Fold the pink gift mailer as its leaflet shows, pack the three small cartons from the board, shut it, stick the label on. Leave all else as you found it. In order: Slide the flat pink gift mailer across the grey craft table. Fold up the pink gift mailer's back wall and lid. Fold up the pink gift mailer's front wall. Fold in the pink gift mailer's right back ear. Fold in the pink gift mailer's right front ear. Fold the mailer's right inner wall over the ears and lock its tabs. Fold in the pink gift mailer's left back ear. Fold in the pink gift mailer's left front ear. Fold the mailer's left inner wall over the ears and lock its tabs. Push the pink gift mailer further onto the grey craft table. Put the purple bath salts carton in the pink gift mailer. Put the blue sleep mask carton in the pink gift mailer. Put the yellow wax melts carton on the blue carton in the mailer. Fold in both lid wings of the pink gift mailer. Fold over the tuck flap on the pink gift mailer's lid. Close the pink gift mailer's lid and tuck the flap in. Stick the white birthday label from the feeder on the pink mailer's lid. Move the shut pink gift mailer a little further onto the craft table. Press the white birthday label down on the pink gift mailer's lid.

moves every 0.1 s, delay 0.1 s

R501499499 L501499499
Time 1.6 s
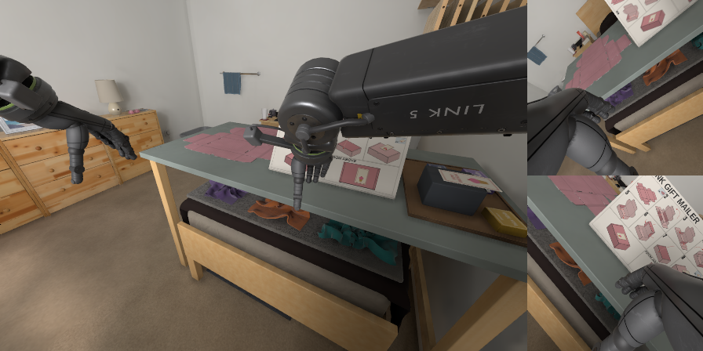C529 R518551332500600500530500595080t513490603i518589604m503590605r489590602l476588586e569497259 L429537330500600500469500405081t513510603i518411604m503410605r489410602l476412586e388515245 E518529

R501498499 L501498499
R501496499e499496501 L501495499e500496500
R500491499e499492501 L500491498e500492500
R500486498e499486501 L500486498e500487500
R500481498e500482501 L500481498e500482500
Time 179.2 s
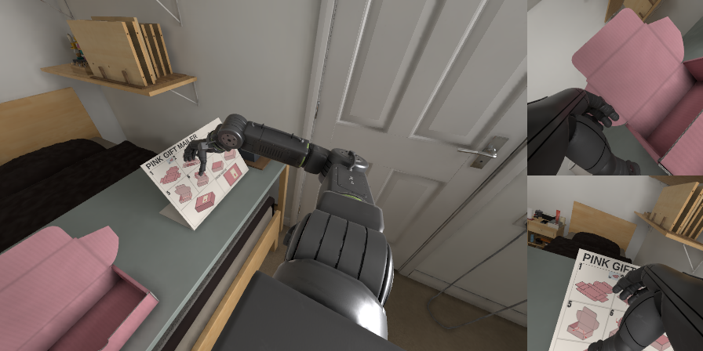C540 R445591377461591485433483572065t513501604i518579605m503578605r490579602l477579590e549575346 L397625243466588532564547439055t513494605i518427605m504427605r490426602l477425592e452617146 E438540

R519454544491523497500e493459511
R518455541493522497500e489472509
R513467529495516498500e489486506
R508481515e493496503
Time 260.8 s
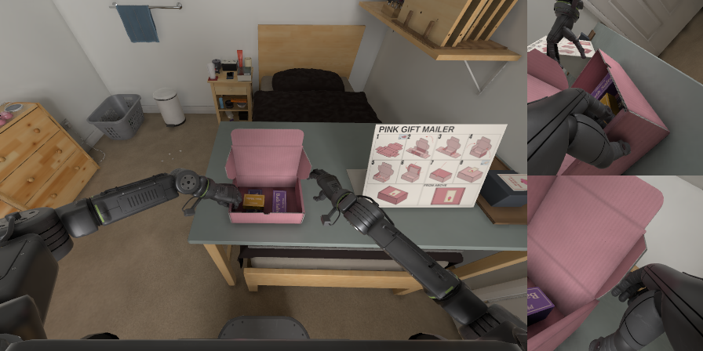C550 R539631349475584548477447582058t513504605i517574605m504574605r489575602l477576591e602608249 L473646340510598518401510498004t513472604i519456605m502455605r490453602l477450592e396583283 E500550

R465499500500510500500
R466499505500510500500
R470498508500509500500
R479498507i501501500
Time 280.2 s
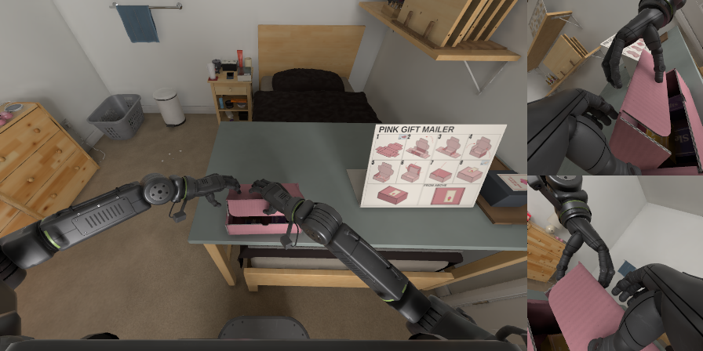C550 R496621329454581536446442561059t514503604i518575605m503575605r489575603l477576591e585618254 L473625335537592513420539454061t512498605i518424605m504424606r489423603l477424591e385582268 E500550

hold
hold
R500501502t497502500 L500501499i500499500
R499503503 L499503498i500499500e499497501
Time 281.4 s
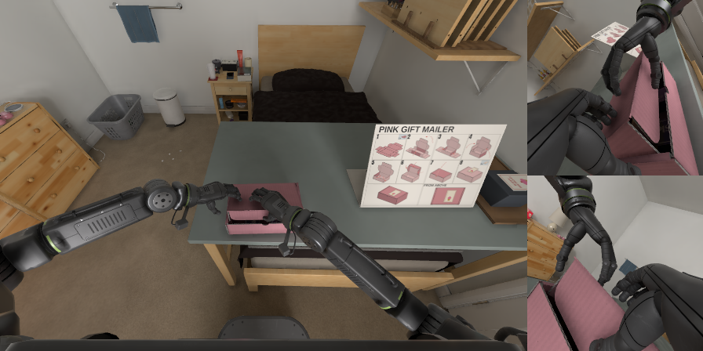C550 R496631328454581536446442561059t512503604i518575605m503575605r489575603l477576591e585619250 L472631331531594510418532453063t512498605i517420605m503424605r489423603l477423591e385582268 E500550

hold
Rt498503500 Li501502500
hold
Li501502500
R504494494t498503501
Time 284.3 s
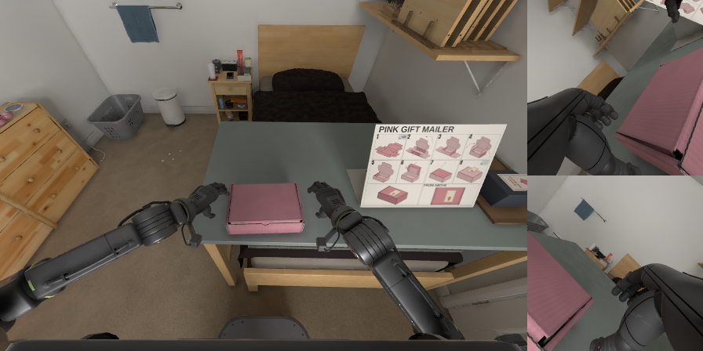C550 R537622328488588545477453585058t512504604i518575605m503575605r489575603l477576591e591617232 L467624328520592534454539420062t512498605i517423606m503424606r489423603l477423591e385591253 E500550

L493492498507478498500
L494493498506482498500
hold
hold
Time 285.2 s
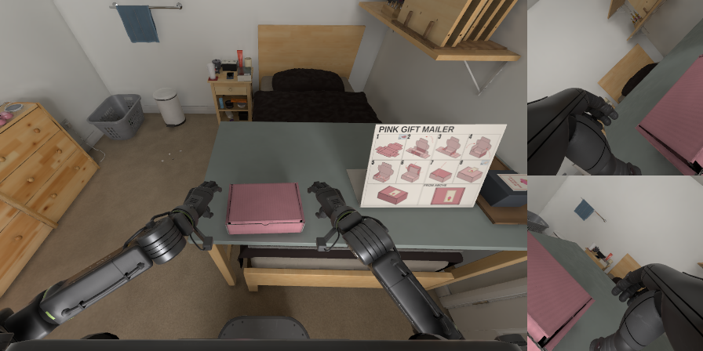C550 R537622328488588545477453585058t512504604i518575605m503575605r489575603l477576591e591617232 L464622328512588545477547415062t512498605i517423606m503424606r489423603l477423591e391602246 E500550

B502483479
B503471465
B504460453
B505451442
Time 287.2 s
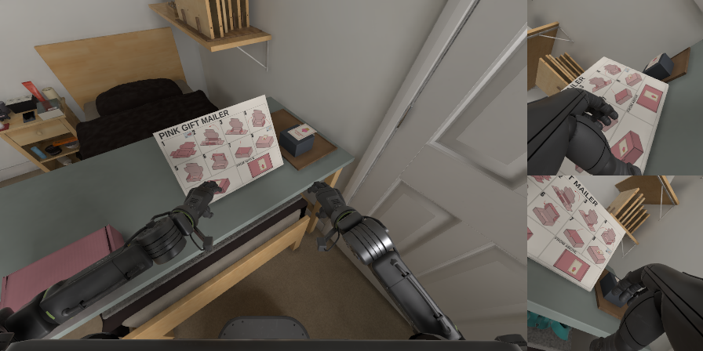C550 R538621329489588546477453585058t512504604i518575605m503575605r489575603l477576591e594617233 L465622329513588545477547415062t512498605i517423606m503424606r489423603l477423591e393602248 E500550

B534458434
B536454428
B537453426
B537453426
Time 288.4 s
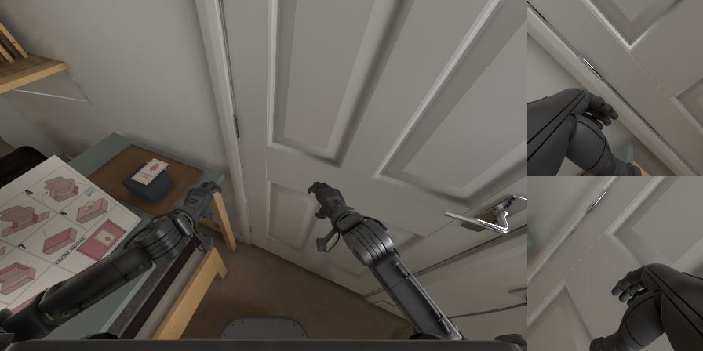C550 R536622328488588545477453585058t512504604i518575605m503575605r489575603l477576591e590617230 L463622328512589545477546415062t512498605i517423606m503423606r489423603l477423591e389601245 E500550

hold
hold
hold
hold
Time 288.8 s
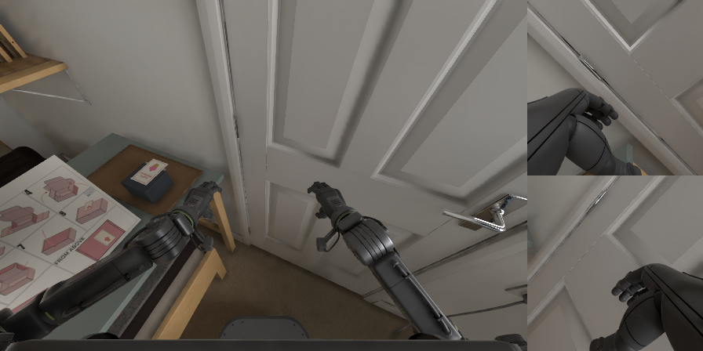C550 R537621328488588545477453585058t512504604i518575605m503575605r489575603l477576591e592617232 L464622328512588545477547415062t512498605i517423606m503423606r489423603l477423591e391602246 E500550

hold
hold
hold
hold
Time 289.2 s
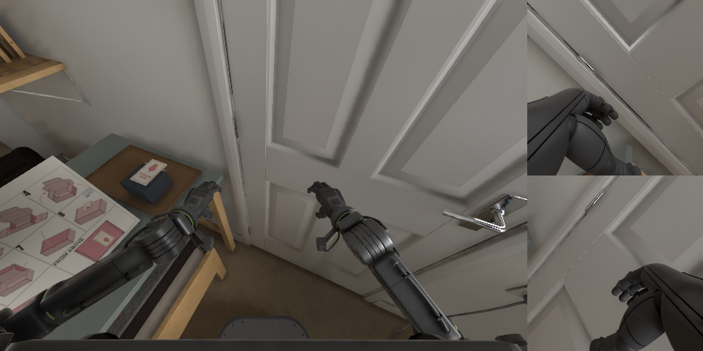C550 R537622328488588545477453585058t512504604i518575605m503575605r489575603l477576591e591617232 L464622328512588545477547415062t512498605i517423606m503424606r489423603l477423591e391602246 E500550

hold
E502500
E518498
E547494
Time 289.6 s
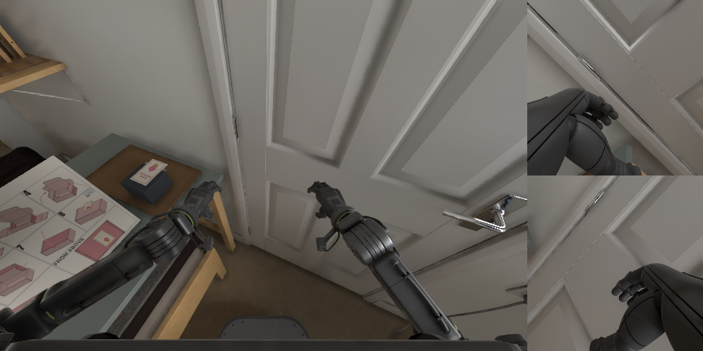C550 R537622328488588545477453585058t512504604i518575605m503575605r489575603l477576591e591617232 L464622328512588545477547415062t512498605i517423606m503424606r489423603l477423591e391602246 E500550

E577489
E594486
E590487
E564491
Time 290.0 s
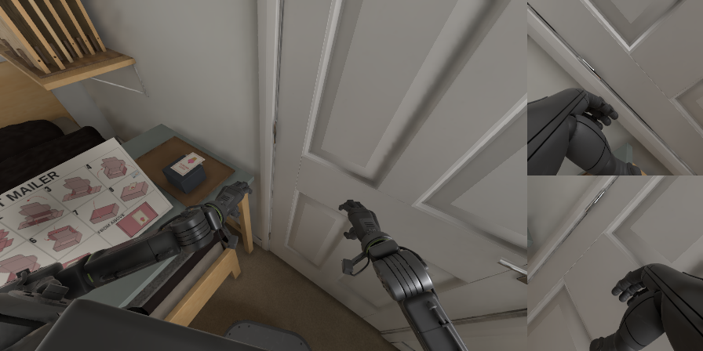C548 R561622315500588547500453588058t512504604i518575605m503575605r489575603l477576591e588617207 L490622334524588540455547424062t512498605i517423606m503424606r489423603l477423591e398602273 E515548

hold
hold
hold
hold
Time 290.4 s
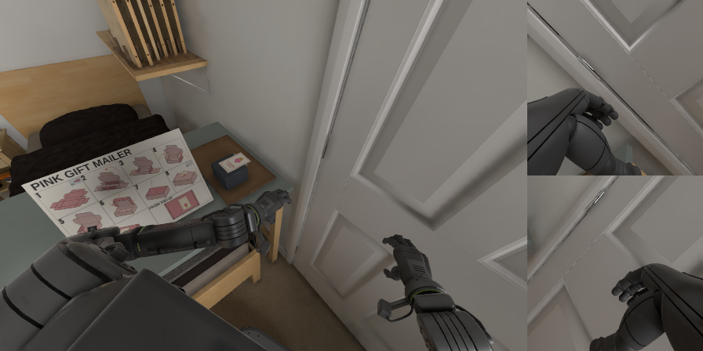C546 R578623299510588545519453586058t512504604i518575605m503575605r489575603l477576591e581618188 L513623333532588534440547435062t512498605i517423606m503424606r489423603l477423591e410603294 E528546

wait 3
Lt501501500i501499500
Lt501504500i501495500m501497500r500507499l500502501
Lt500509500i502491500m501493500r500526490l502520501
Lt500511499i502492499m502489500r502540470l505541488
Lt500509498i502493498m502490499r502535460l505541468
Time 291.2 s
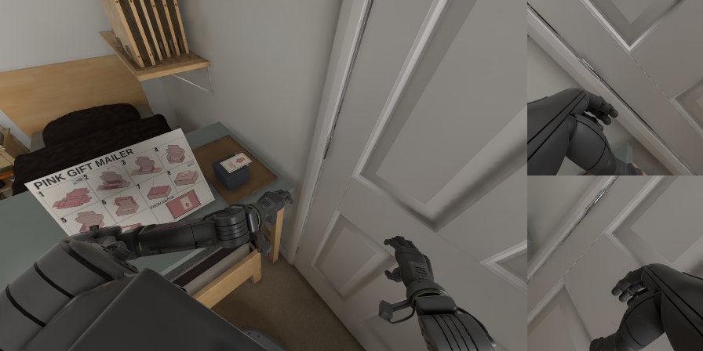C546 R578623299511588545520453586058t512504604i518575605m503575605r489575603l477576591e581618188 L513623333532588534440547435070t513502605i518418606m504421606r489432601l478428592e410603294 E528546

Lr502517464l504524459
Li500497499l501505471
Lt500501500m500499500
Ll500499497
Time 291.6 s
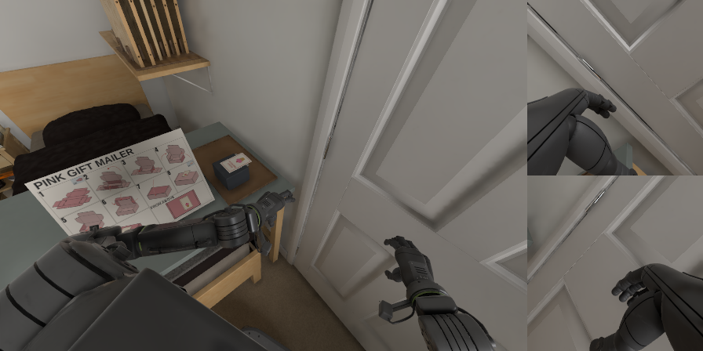C546 R578623299511588545520453586058t512504604i518575605m503575605r489575603l477576591e581618188 L513623333532588534440547435081t513510603i520412604m506411605r491466558l482468554e410603294 E528546

Lr500500499l500500498
L498501502501499499500t500492501i500506501m500504500
L492509517505497494500t500488501i500513501m500509500
L484518535509494489500t500489501i500515501m500512500
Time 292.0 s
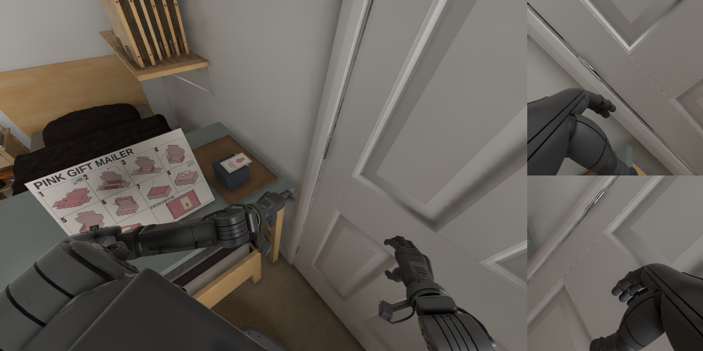C546 R578623299511588545520453586058t512504604i518575605m503575605r489575603l477576591e581618188 L513623333532588534440547435081t513509604i520412604m506411605r491466556l482467551e410603294 E528546

L478525547512491486500t500488500i500513500m500513500
L475526551513488486500t500487500i500513500m500512500
L476525550514485488500t500487500i500512500m500512500
L478523547514483490500t500493500i500505500m500512500
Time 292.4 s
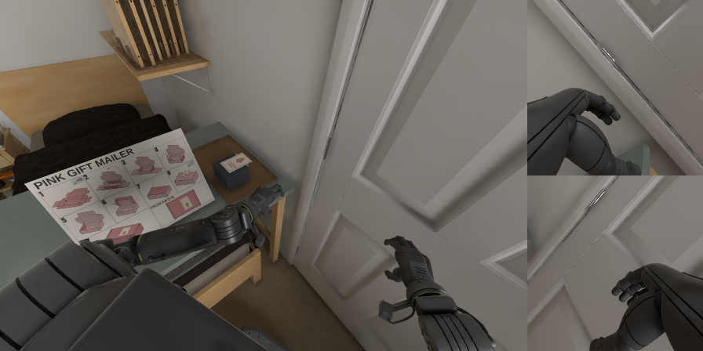C546 R578623299511588545520453586058t512504604i518575605m503575605r489575603l477576591e581618188 L507630349541577549455563437049t513492604i520432605m505428605r491466556l482467550e410609283 E528546

L480521544513480492500t500496500i500504500m500505500e548543455
L482518540512479494500t500497500i500502500m500505500e558540459
L484515537511477495500t500497500e565535466
L487513534510476497500t500497500e568528474
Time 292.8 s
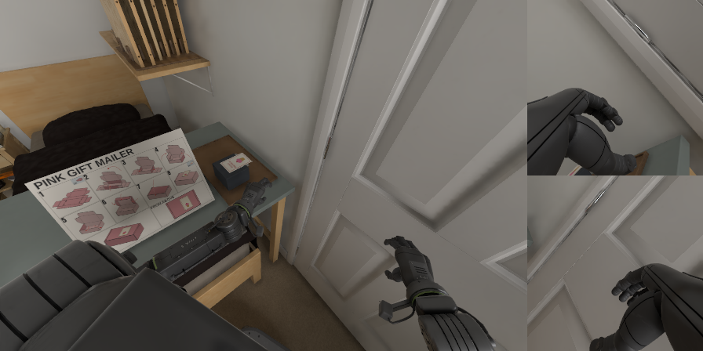C546 R578623299511588545520453586058t512504604i518575605m503575605r489575603l477576591e581618188 L501635363537567565473575439037t513486605i520437605m505436605r491466556l482467550e421619272 E528546

L489511531508476498500t501486497i500507499m500507498r500500498l500500498e562520487
L491508529507476499500t500497500i500501500m500501500r500500499l501500500e546511505
L493505528507475500500t500501500i500499500m500499500e532504520
L494502527506475500500r500500501l500500501e523499530
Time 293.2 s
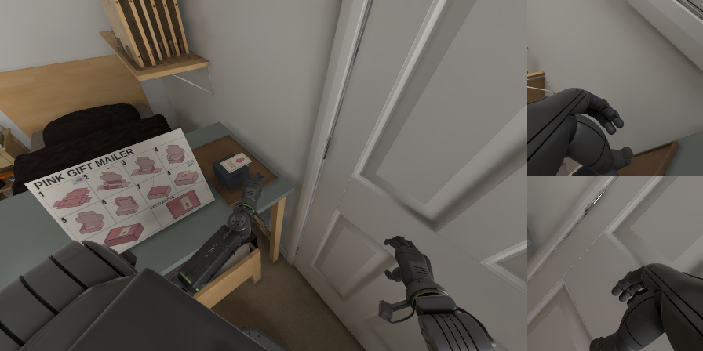C546 R578623299511588545520453586058t512504604i518575605m503575605r489575603l477576591e580618188 L496639375519559578490581442023t513477603i520442605m505442604r491466555l482467549e440627267 E528546

L494500525506475501500e524497532
L494500523505475501500e526495532
L495499522504475502500e528493534
L496498521503475502500e530491535
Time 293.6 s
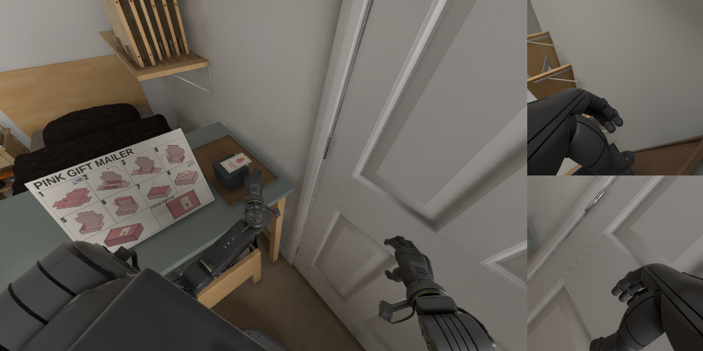C546 R578623299511588545520453586058t512504604i518575605m503575605r489575603l477576591e580618188 L494640384493553585507585448031t513482604i520438605m505438605r491466555l482467550e450626280 E528546

L496498520502475502500e535489533
L497497520501475502500
L498497519500475502500
L498496517500477501500
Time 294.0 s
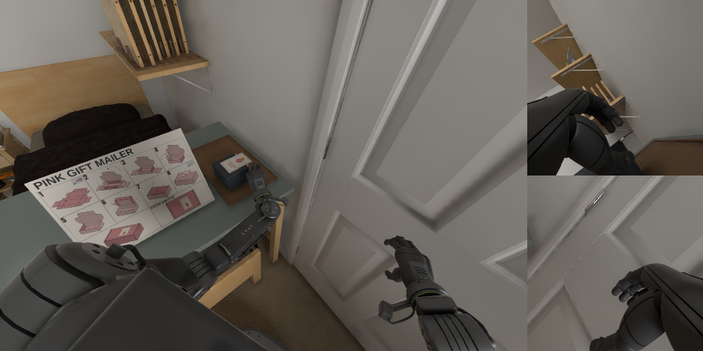C546 R578623299511588545520453586058t512504604i518575605m503575605r489575603l477576591e580618188 L492640391471550581518586453032t513483604i520438605m505438605r491466555l482467550e459623288 E528546

L499497511500483501500
hold
hold
hold
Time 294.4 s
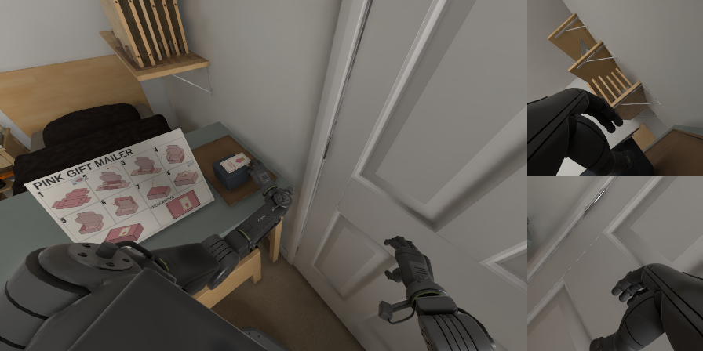C546 R578623299511588545520453586058t512504604i518575605m503575605r489575603l477576591e580618188 L491639395454550574526587458032t513483604i520438605m505438605r491466555l482467550e470618295 E528546

hold
hold
L494499509500499500500
L489499518500498500500
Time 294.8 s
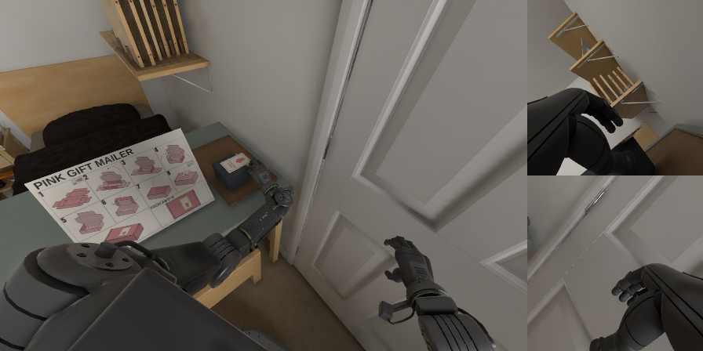C546 R578623299511588545520453586058t512504604i518575605m503575605r489575603l477576591e580618188 L491639395453550573527587458032t513483604i520438605m505438605r491466555l482467550e471618296 E528546

L484499525500497500500
L482499527
L483499525
L485499520500499499500
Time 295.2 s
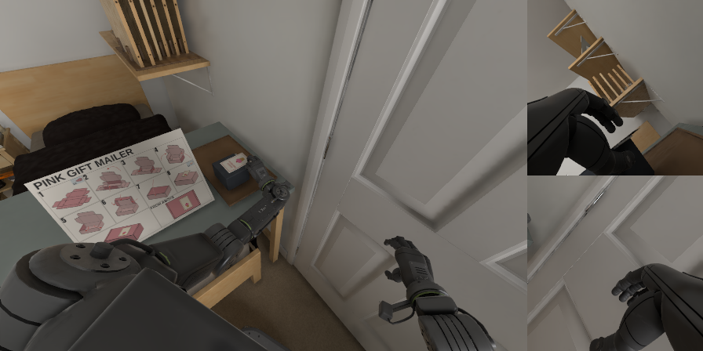C546 R578623299511588545520453586058t512504604i518575605m503575605r489575603l477576591e580618188 L487639402451549572527587459032t513483604i520438605m505438605r491466555l482467550e472613301 E528546

L490499512
hold
hold
L499499500
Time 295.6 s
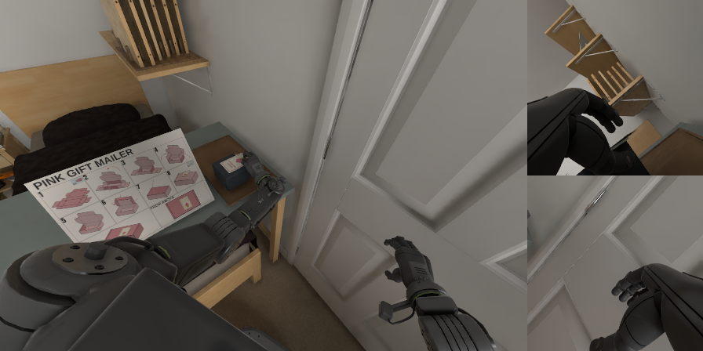C546 R578623299511588545520453586058t512504604i518575605m503575605r489575603l477576591e580618188 L483639407451550572528587459032t513483604i520438605m505438605r491466555l482467550e473610306 E528546

hold
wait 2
Lt500495500i500504500m500504500
hold
Li500504500m500504500
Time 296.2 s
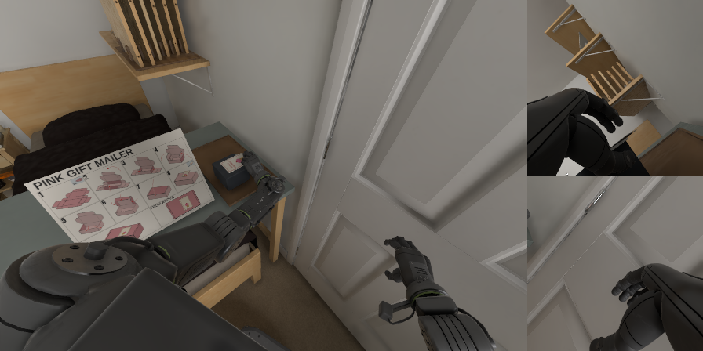C546 R578623299511588545520453586058t512504604i518575605m503575605r489575603l477576591e580618188 L483639407451550572528587459030t513482604i520439605m505439605r491466555l482467550e473610306 E528546

Lt500496500i500504500m500504500
Lt500497500i500504500m500504500
Lt500497500i500504500m500504500
Lt500497500i500504500m500504500
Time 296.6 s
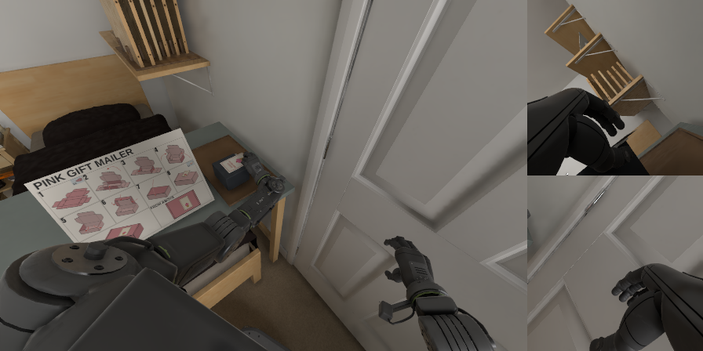C546 R578623299511588545520453586058t512504604i518575605m503575605r489575603l477576591e580618188 L483639407451550572528587459019t513476604i520444605m505444605r491466555l482467550e473610306 E528546

Lt500497500i500504500m500504500
Lt500496500i500504500m500504500
Lt500496500i500505500m500504500
Lt500496500i500505500m500504500
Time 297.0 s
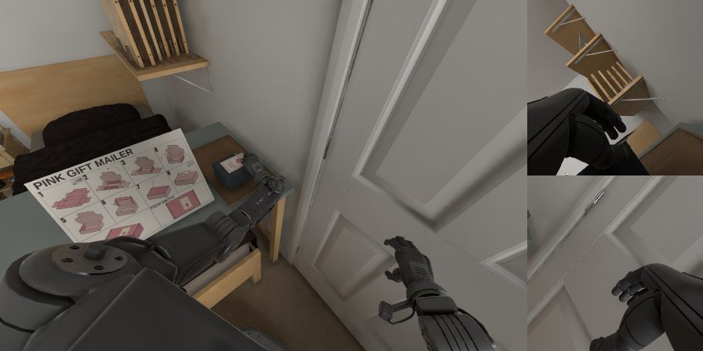C546 R578623299511588545520453586058t512504604i518575605m503575605r489575603l477576591e580618188 L483639407451550572528587459010t513472604i520450605m505450605r491466555l482467550e473610306 E528546

Lt500496500i500505500m500504500
Lt500496500i500505500m500505500
Lt499496500i500505500m500505500
Lt499496500i500501500m500504500
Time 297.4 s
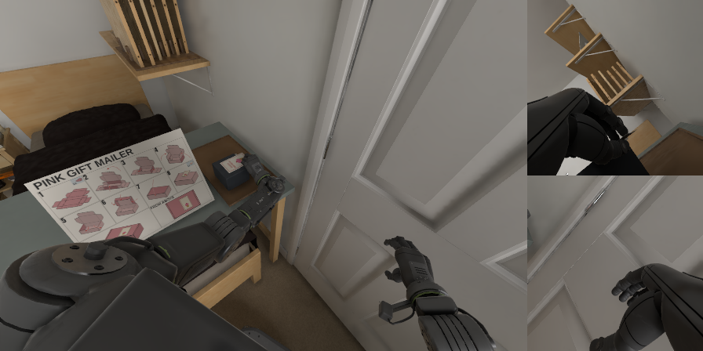C546 R578623299511588545520453586058t512504604i518575605m503575605r489575603l477576591e580618188 L483639407451550572528587459001t513468604i520455606m506454605r491466555l482467550e473610306 E528546

Lt500497499i499502499m500501499
Lt501493497i499504498m499503498r500500498l501500498
Lt501489495i498507497m499505496
Lm499506497r500500497
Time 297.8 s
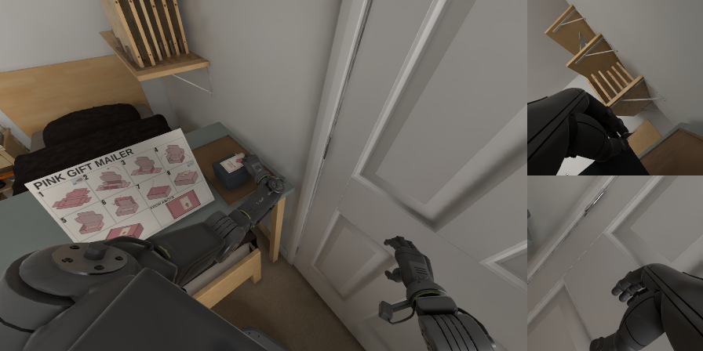C546 R578623299511588545520453586058t512504604i518575605m503575605r489575603l477576591e580618188 L483639408451550572528587459000t513467604i520455606m506455605r491466555l482467550e473610306 E528546

Lt501491496l501500498
Lt501492497r500500498
Lr500500498l501500498
Lr500500498l500500498
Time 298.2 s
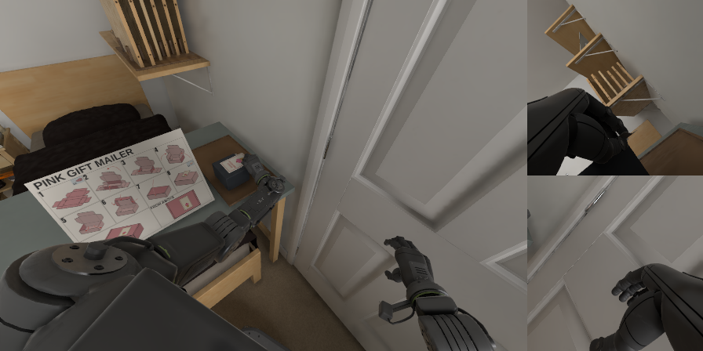C546 R578623299511588545520453586058t512504604i518575605m503575605r489575603l477576591e580618188 L483639408451550572528587459000t513466603i519456605m505455605r492466552l483467547e473610306 E528546

Lr500500498
Lr500500498l500500498
hold
Lr500499498l500499498
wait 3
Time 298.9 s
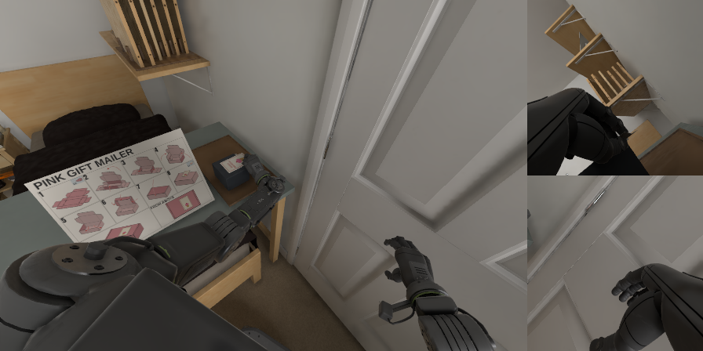C546 R578623299511588545520453586058t512504604i518575605m503575605r489575603l477576591e580618188 L483639408451550572528587459000t513466603i519456605m505455605r492466548l482466543e473610306 E528546

L498494498502500497500r500499499l500499499
L496489496504500495500
L494484494506500493500
L492482492507500492500
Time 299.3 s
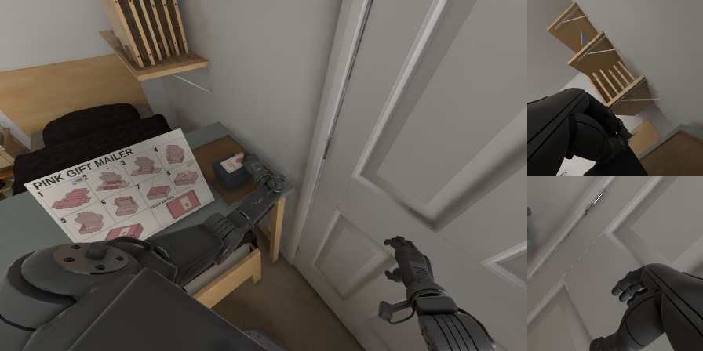C546 R578623298511588545520453586058t512504604i518575605m503575605r489575603l477576591e580618187 L482637407453550573531587461000t513466603i519456605m505457605r492465547l482465543e472611305 E528546

L491482492507500492500e490512487
L491482491506500492500t499491497i499508497m500502499r499499499e491511488
L491483491506500493500
L491483492505500494500
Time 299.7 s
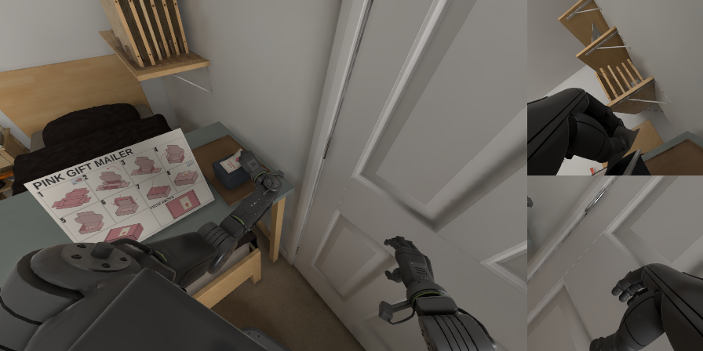C546 R578623298511588545520453586058t512504604i518575605m503575605r489575603l477576591e580618188 L480631405458549576539586467000t514465604i520456605m505458604r491464547l482465543e468614301 E528546

L491483493505500495500
L491484493504500496500i498505498
L491483493
L491483492
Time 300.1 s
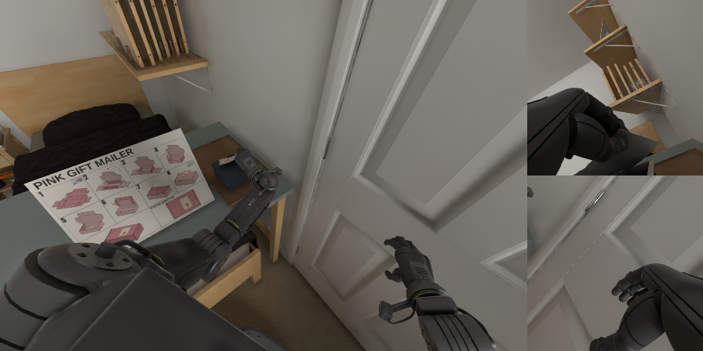C546 R578623299511588545520453586058t512504604i518575605m503575605r489575603l477576591e580618188 L478626403461547579544585471000t514466604i520457605m505457604r491464547l482465542e465617298 E528546

L492483493
L492484493
L494488495
hold
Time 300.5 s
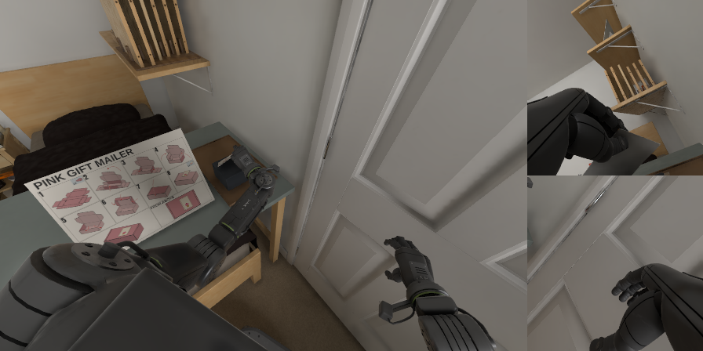C546 R578623299511588545520453586058t512504604i518575605m503575605r489575603l477576591e580618188 L475621401461547579545585472000t514466604i520457605m505457604r491464547l482465542e462619296 E528546

hold
hold
hold
L499493499
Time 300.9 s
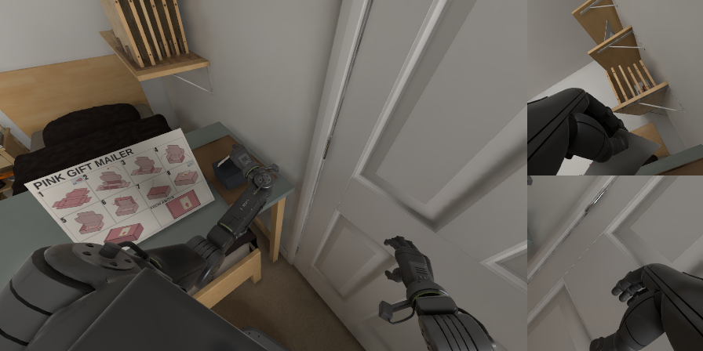C546 R578623299511588545520453586058t512504604i518575605m503575605r489575603l477576591e580618188 L474620401461547579544585472000t514466604i520457605m505457604r491464547l482465542e461619295 E528546

L499487498
L507478491501504502500t498491497
L517471483502508504500
L527470475504513506500
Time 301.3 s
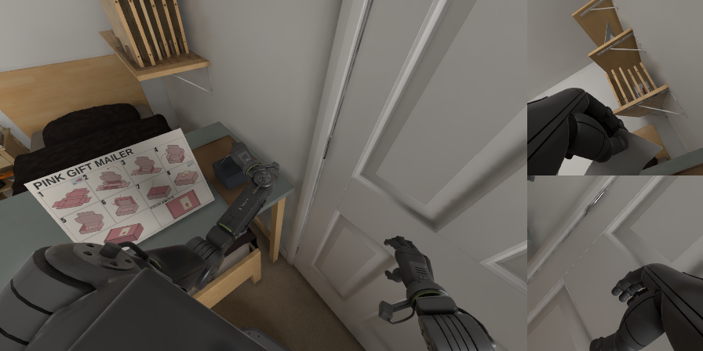C546 R578623299511588545520453586058t512504604i518575605m503575605r489575603l477576591e580618188 L476616399462546580543586471000t513466604i520457605m505457604r491464547l482465542e460620294 E528546

L532472469505515507500e485508483
L535475467506517508500e482507484
L536478466507517508500e482506485
L536480465507517507500e484506486
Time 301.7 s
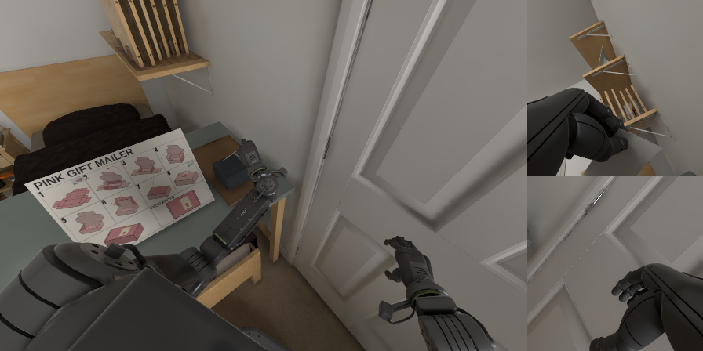C546 R578623299511588545520453586058t512504604i518575605m503575605r489575603l477576591e580618188 L486606390472539588531590469000t513466604i520457605m505457605r491464547l482465542e456623289 E528546

L536481464508517507500
L536482464508517507500
L537482463509517507500
L537483463509517506500
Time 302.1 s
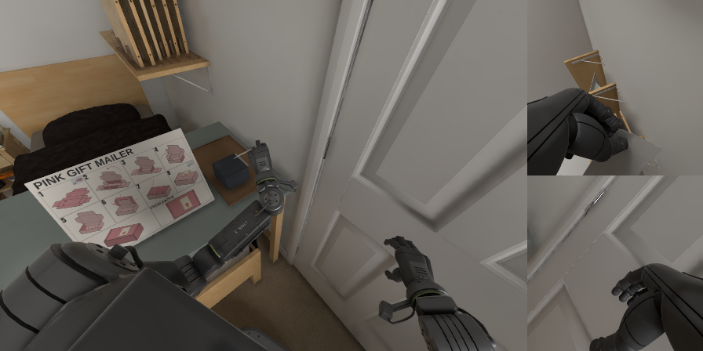C546 R578623299511588545520453586058t512504604i518575605m503575605r489575603l477576591e580618188 L499600379487530594518594472000t513466604i520457605m505457605r491464547l482465542e451624284 E528546

L536484463510517506500
L536484464510517505500
L536484464511517505500
L536485463511517504500
